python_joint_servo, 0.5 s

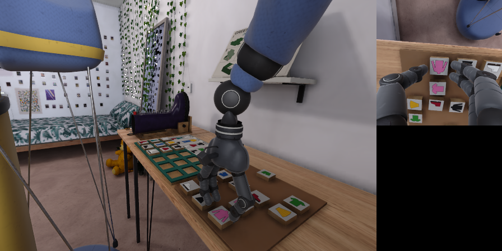R joints 73 87 -125 129 -46 -31 39, 308 -508 795, 0 0 -100, 16 99 0, 51, tips 0 -38 176, 15 36 178, -15 36 178. Torso joints 850. Camera -16 -719 1083, 66 71 -23, 74 -68 4
arm.servo_j([1.275, 1.520, -2.175, 2.248, -0.804, -0.536, 0.679])
arm.gripper.move(0.051)
arm.move_thumb(0.000, -0.038, 0.176)
arm.move_index(0.015, 0.036, 0.178)
arm.move_middle(-0.015, 0.036, 0.178)
torso.move(0.850)

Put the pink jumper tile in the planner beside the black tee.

arm.servo_j([1.237, 1.496, -2.189, 2.215, -0.730, -0.546, 0.638])
arm.gripper.move(0.052)
